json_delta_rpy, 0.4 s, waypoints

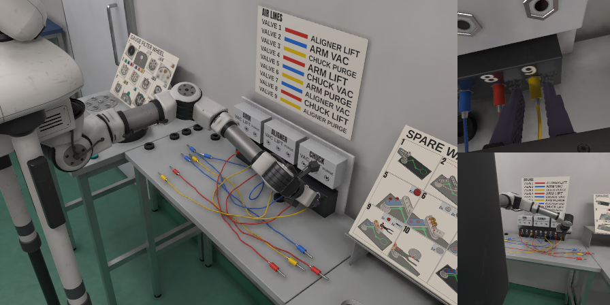R 780 -399 68, 69 -5 -72, -8 -100 0, 23. Camera -101 -963 917, 57 60 -55, 72 -69 -1

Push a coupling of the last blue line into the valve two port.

{"arm": {"position": {"x": -30.9, "y": 141.4, "z": 12.1}, "rotation": {"roll": 0.0, "pitch": -0.3, "yaw": 27.1}}}
